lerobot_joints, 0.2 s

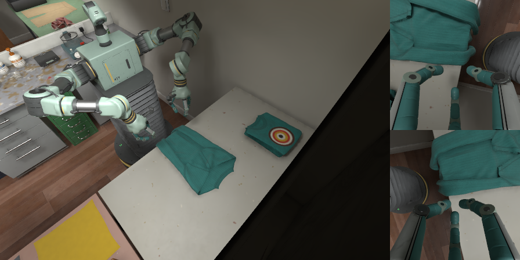R joints 117 36 -116 98 -86 69 -104, 546 -134 125, 15 29 -94, 76 -65 -8, 19, tips 0 -18 147, 15 9 147, -15 9 147. L joints 120 25 -118 96 -87 71 -98, 543 82 131, 15 -18 -97, -76 -65 0, 52, tips 0 34 147, 30 -17 147, -30 -17 147. Torso joints 243. Base. Camera 1155 -345 901, -48 39 -78, 68 73 -6
{"right_j1.pos": 116.8, "right_j2.pos": 36.2, "right_j3.pos": -116.1, "right_j4.pos": 98.0, "right_j5.pos": -86.1, "right_j6.pos": 69.2, "right_j7.pos": -104.1, "right_grip.pos": 14, "right_thumb_x.pos": 0.0, "right_thumb_y.pos": -17.5, "right_thumb_z.pos": 147.1, "right_index_x.pos": 15.5, "right_index_y.pos": 8.6, "right_index_z.pos": 146.7, "right_middle_x.pos": -15.4, "right_middle_y.pos": 8.6, "right_middle_z.pos": 146.9, "left_j1.pos": 119.8, "left_j2.pos": 24.9, "left_j3.pos": -118.4, "left_j4.pos": 95.8, "left_j5.pos": -86.8, "left_j6.pos": 71.5, "left_j7.pos": -97.7, "left_grip.pos": 37, "left_thumb_x.pos": 0.0, "left_thumb_y.pos": 34.2, "left_thumb_z.pos": 146.5, "left_index_x.pos": 29.8, "left_index_y.pos": -16.9, "left_index_z.pos": 146.5, "left_middle_x.pos": -29.6, "left_middle_y.pos": -17.0, "left_middle_z.pos": 146.6, "t1.pos": 243.4, "forward.pos": 0.0, "left.pos": 0.0, "turn_left.pos": 0.0}

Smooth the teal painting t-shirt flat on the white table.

{"right_j1.pos": 115.9, "right_j2.pos": 35.6, "right_j3.pos": -115.9, "right_j4.pos": 93.3, "right_j5.pos": -83.7, "right_j6.pos": 71.2, "right_j7.pos": -98.8, "right_grip.pos": 13, "right_thumb_x.pos": 0.0, "right_thumb_y.pos": -17.4, "right_thumb_z.pos": 147.1, "right_index_x.pos": 15.0, "right_index_y.pos": 8.6, "right_index_z.pos": 146.7, "right_middle_x.pos": -14.6, "right_middle_y.pos": 8.4, "right_middle_z.pos": 146.9, "left_j1.pos": 119.4, "left_j2.pos": 23.0, "left_j3.pos": -118.5, "left_j4.pos": 91.0, "left_j5.pos": -84.9, "left_j6.pos": 74.2, "left_j7.pos": -91.9, "left_grip.pos": 37, "left_thumb_x.pos": 0.0, "left_thumb_y.pos": 34.7, "left_thumb_z.pos": 146.6, "left_index_x.pos": 29.4, "left_index_y.pos": -16.8, "left_index_z.pos": 146.1, "left_middle_x.pos": -29.8, "left_middle_y.pos": -17.6, "left_middle_z.pos": 147.0, "t1.pos": 243.4, "forward.pos": 0.1, "left.pos": -0.1, "turn_left.pos": 0.0}
